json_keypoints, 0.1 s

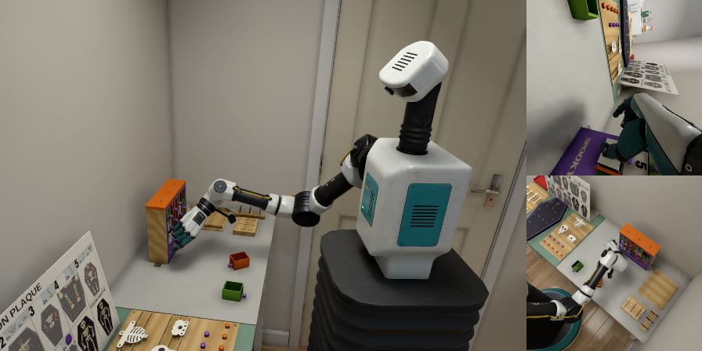R 588 -337 93, 70 -6 -71, 8 100 0, 35, tips 16 12 124, 15 80 125, 7 43 74, -10 40 66, -22 39 59. Base. Camera 390 795 831, -7 -92 -39, -100 5 5
{"arm": {"points": [503.7, -330.1, 177.5, 585.8, -364.4, 92.4, 590.5, -309.6, 92.7], "thumb": [15.6, 11.6, 124.1], "index": [15.1, 79.8, 125.2], "middle": [6.5, 43.4, 74.2], "ring": [-9.8, 40.3, 65.9], "little": [-21.8, 39.0, 59.1]}, "base": [0.0, 0.0, 0.000]}

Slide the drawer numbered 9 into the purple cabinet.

{"arm": {"points": [513.1, -332.4, 178.2, 595.2, -366.0, 93.0, 599.8, -312.5, 93.2], "thumb": [15.4, 13.7, 124.1], "index": [15.1, 79.7, 125.2], "middle": [6.5, 43.4, 74.3], "ring": [-9.8, 40.2, 65.6], "little": [-21.2, 39.0, 59.5]}, "base": [-0.1, 0.0, 0.000]}
